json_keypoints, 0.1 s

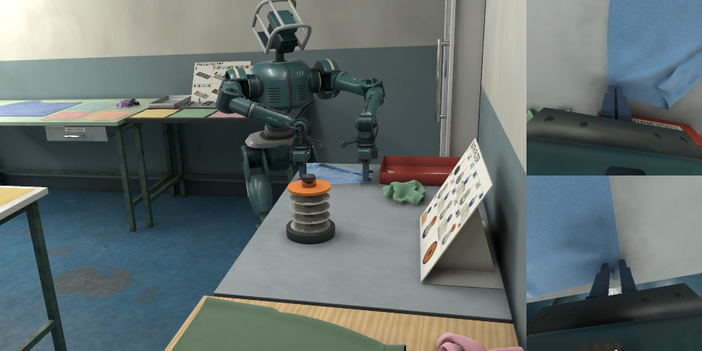R 491 -66 14, 0 0 -100, 86 -50 0, 18. L 603 147 23, 0 -1 -100, -86 52 -1, 2. Base. Camera 2468 -714 712, -92 23 -31, 26 96 -6
{"right": {"points": [491.1, -66.5, 133.5, 474.9, -56.8, 13.5, 507.9, -76.0, 13.6]}, "left": {"points": [602.5, 147.5, 142.7, 593.5, 152.5, 22.6, 612.4, 141.1, 22.7]}, "base": [0.0, 0.0, 0.000]}

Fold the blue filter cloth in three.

{"right": {"points": [488.5, -65.2, 130.5, 472.9, -56.2, 10.6, 503.7, -74.1, 10.5]}, "left": {"points": [602.8, 147.5, 142.6, 593.4, 152.7, 22.5, 613.1, 140.9, 22.7]}, "base": [0.0, 0.1, 0.000]}
